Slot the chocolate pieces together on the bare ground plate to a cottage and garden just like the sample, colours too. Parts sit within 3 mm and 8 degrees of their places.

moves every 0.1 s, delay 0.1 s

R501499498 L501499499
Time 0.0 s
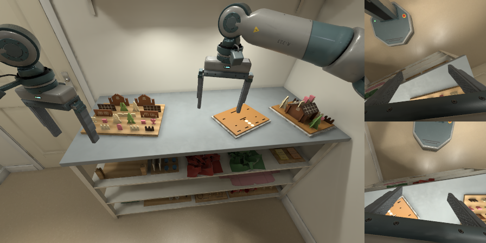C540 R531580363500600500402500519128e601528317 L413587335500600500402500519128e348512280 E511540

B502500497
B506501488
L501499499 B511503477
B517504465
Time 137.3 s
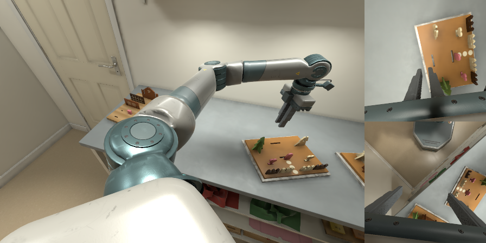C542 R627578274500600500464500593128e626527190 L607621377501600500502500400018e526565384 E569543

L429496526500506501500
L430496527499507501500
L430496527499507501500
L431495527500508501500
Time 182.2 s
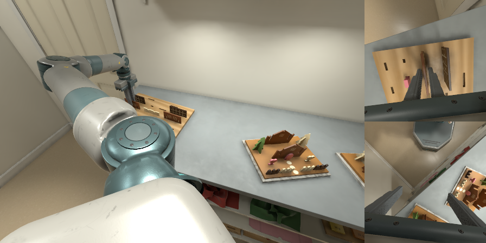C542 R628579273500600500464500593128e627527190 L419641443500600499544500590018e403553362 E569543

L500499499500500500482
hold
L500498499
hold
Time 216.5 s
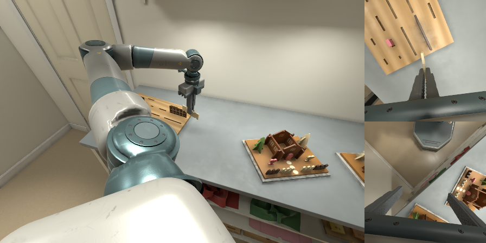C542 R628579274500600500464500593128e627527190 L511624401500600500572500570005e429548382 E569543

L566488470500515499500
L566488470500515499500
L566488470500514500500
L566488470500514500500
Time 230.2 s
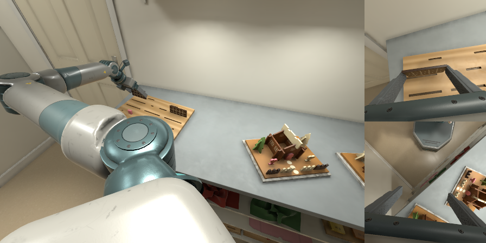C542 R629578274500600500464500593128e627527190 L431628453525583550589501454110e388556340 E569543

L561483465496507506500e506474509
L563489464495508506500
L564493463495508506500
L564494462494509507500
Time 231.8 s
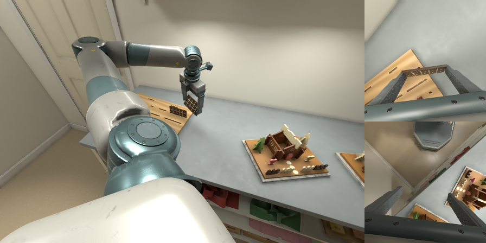C542 R628579274500600500464500593128e627527190 L513618407504598519558513419110e424544378 E569543

L562494463492512510500
L562494463493512510500
L562493463493511510500
L562493462494511510500
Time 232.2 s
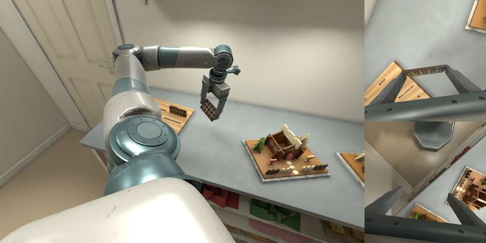C542 R628579274500600500464500593128e627527190 L534617395494599510545512411110e449553390 E569543

L563492462494511509500e591519511
L563493462494511509500
L562493463494510509500e591504498
L562493463494510509500e589491493
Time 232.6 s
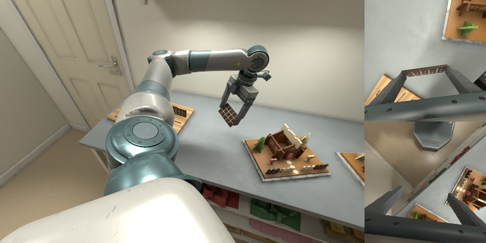C542 R628578274500600500464500593128e626527190 L554614384484599504533509406110e478559395 E569543

Re500500502 L562493463494510508500e585479488
Re500503502 L562492463495509507500e582471483
L563491464495508506500e580466477
L563492464496508506500e579464471
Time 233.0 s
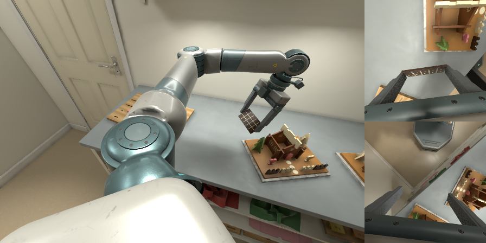C542 R628579274500600500464500593128e626527190 L575613372474597499521505402110e506555392 E569543

L562494465496507505500e579467465
L563498465497507505500e575478460
L554508470498505503500e566492462
L539520478499504502500
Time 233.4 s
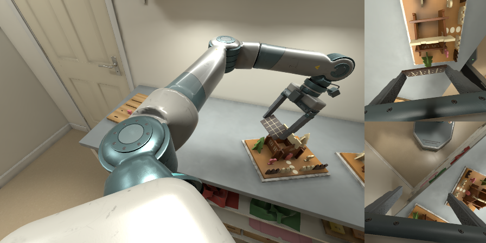C542 R627579274500600500464500593128e626527190 L595612361467594497513501401110e531544382 E569543

L521528487
L508527494
L502519497
hold
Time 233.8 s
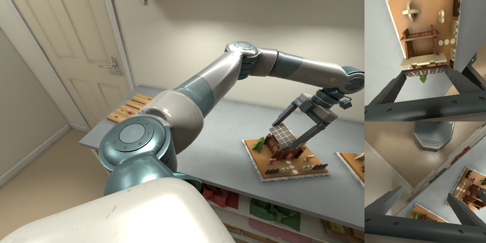C542 R627579274500600500464500593128e626527190 L603620357466594497510501401110e542547375 E569543

L500503498
hold
hold
hold
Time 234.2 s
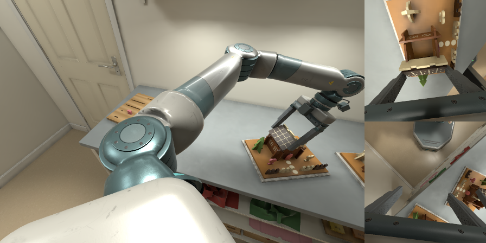C542 R627579274500600500464500593128e626527190 L603622357466594497510501401110e543548375 E569543

L498499499
L498500499
L498502500
L499504499
L499505499
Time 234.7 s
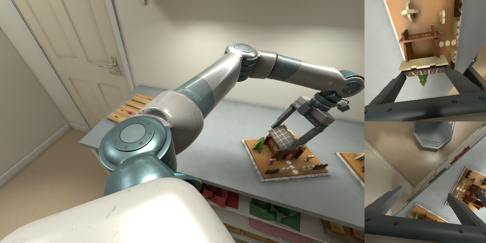C542 R627579274500600500464500593128e626527190 L603623357466594497510501401110e543548375 E569543

L499506499
L499506499
L499506499
L499506499
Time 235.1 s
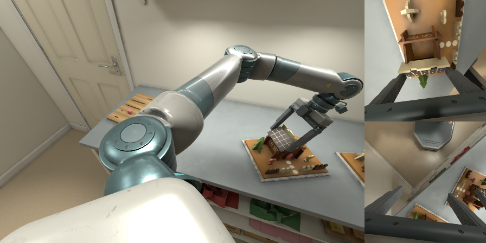C542 R627579274500600500464500593128e626527190 L603625357466594497511501401110e543550375 E569543

hold
hold
hold
hold
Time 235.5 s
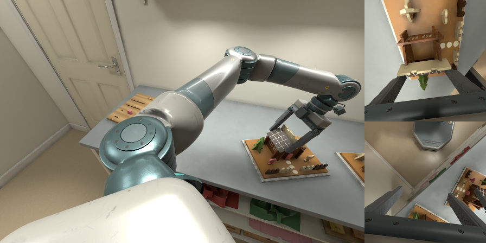C542 R627579274500600500464500593128e626527190 L603627357466594497510500401110e543551375 E569543

hold
L500500499501500500518
hold
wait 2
L499492498
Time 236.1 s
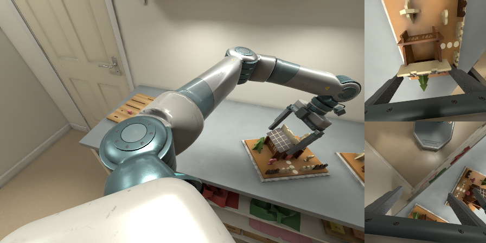C542 R627579274500600500464500593128e626527190 L603627357466594497510501401128e543551374 E569543

L499482498
L495471500
L489461504500499499500
L475463512502497497500
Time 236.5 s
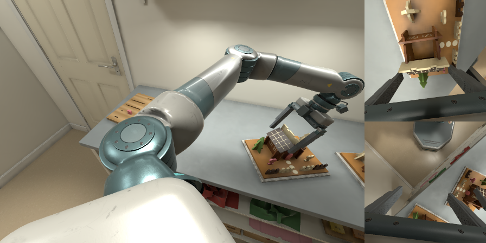C542 R627579274500600500464500593128e626527190 L603623357466594498510501401128e542549375 E569543

L460474521504494494500
L446488528505491492500
L440498532506488490500
L438503534507487489500
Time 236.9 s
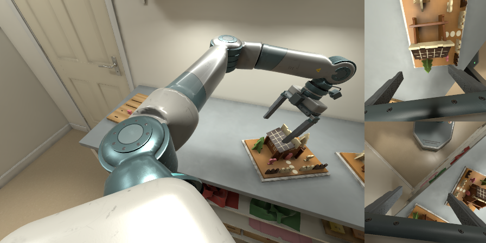C542 R627579274500600500464500593128e626527190 L592614363471596499516504401128e528544383 E569543

L438505534508486488500
L439505533509485487500e413506521
L439505533509484486500e411508515
L439505533510483486500e410510509
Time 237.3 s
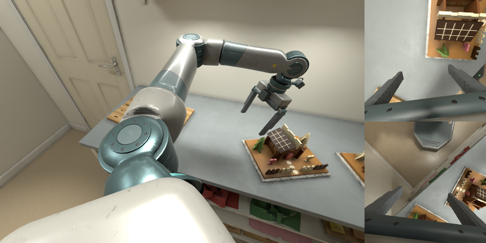C542 R628579274500600500464500593128e626527190 L573615374485599505532509406128e501545393 E569543

L440504534510483486500
L441504533510483486500
L441504533510483485500
L441504533510483485500
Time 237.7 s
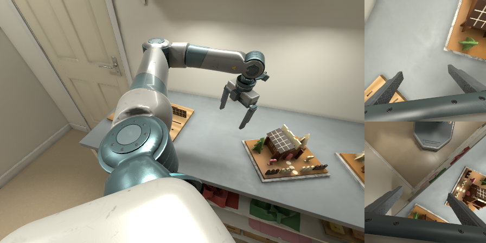C542 R628579274500600500464500593128e627528190 L553618386500599514551512415128e471550394 E569543

L441504534511483485500e413518476
L440503535511483485500e416521469
L439503535511483486500
L438503535510484486500
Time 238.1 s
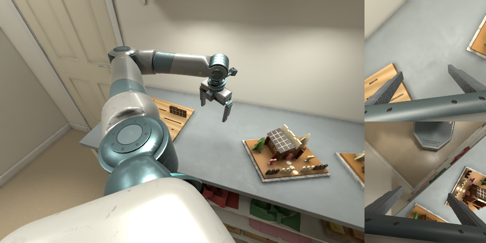C542 R628579274500600500464500593128e627527190 L534619398513595527569511428128e441555387 E569543

L437504535509484486500
L436503535509485487500
L436504535509486488500e438519447
L439505533508488490500e447519449
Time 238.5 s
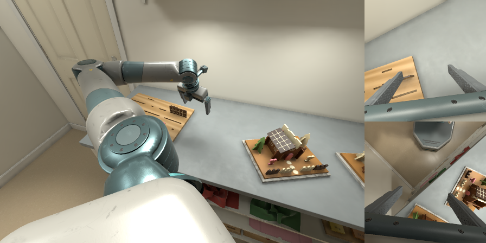C542 R628579274500600500464500593128e627527190 L514621410522589540582506443128e415561372 E569543

L444508530506490492500e457517454
L455512524505493494500e468513463
L468514517503495496500e480510475
L481513509
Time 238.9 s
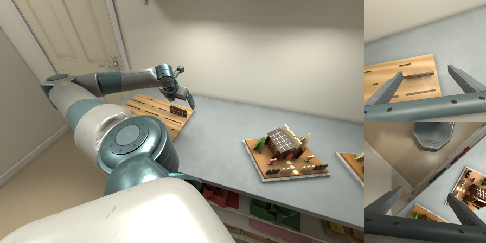C542 R628579274500600500464500593128e627527190 L496623420525584549588501453128e400567357 E569543

L491508504501499499500
hold
hold
hold
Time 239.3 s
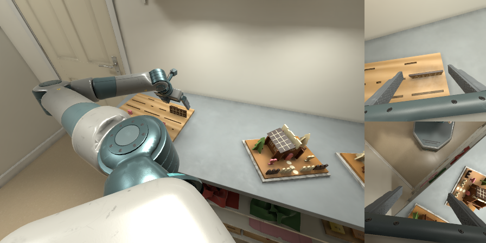C542 R628579274500600500464500593128e627527190 L491627423526582551589500455128e397568353 E569543

hold
L500508499
L500519500
L500531500
L500536500
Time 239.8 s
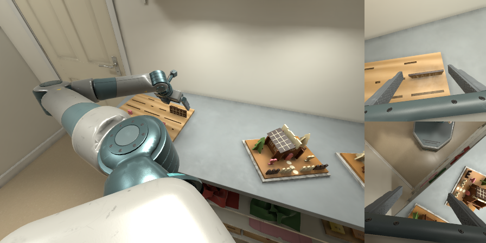C542 R628579274500600500464500593128e627527190 L491630423526582551590500455128e397569353 E569543

L500533499
L500525498e503509502
L500514498e503506502
Le502505501
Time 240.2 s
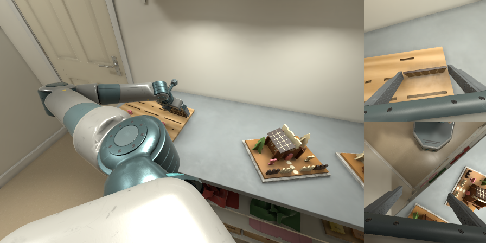C542 R628579274500600500464500593128e627527190 L491641423526582551589500455128e398571354 E569543

hold
hold
hold
L499499499500500500477
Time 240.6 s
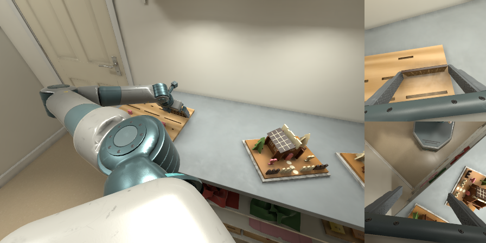C542 R628579274500600500464500593128e627527190 L492642423526582551589500455128e398572354 E569543

hold
hold
hold
L499495499
L499488499
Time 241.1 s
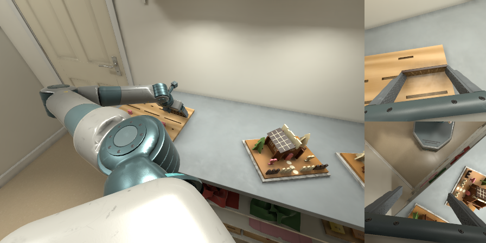C542 R628579274500600500464500593128e627527190 L491643423526582551589500455110e398572354 E569543

L503478497500502501500
L510469494500504501500
L520467488499510503500
L530470483497516504500e513483519
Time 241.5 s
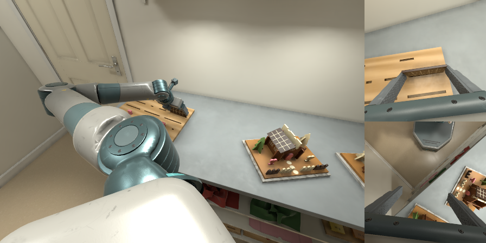C542 R628579274500600500464500593128e627527190 L492637423526583550589500454110e398570354 E569543

L535477480496520506500e517485523
L538483479496523506500
L536487479496524506500
L534490480495524506500
